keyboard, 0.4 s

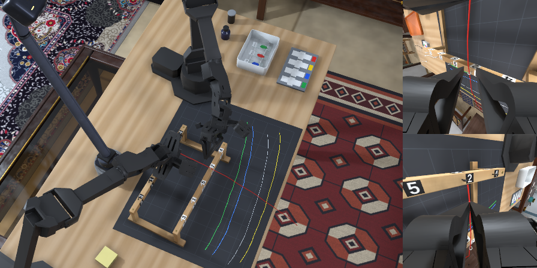R -67 1349 736, 36 79 50, 34 -61 71, 0. L 28 1330 718, -19 78 -59, 36 62 70, 18. Camera 1469, 0 86 51, 100 0 0

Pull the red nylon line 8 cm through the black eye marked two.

-
